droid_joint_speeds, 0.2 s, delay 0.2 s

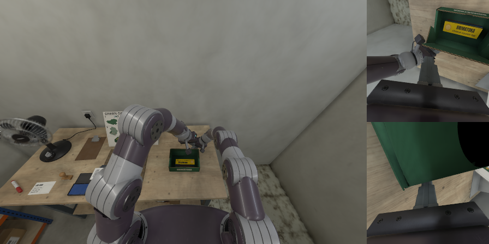R joints -1 73 16 51 46 47 -34, 580 -66 60, 3 53 -85, -2 85 53, 0. L joints -25 26 15 103 46 16 -21, 482 -54 269, 29 -36 -89, 12 93 -34, 0. Torso joints 900. Base. Camera 26 -1 880, 73 1 -69, 1 -100 0

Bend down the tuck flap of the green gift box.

[0.01, 0.00, 0.00, 0.00, 0.00, 0.00, -0.01, 1.00, -0.01, 0.01, -0.01, 0.00, -0.02, 0.00, 0.03, 1.00, 0.000, 0.000, 0.000, 0.00]
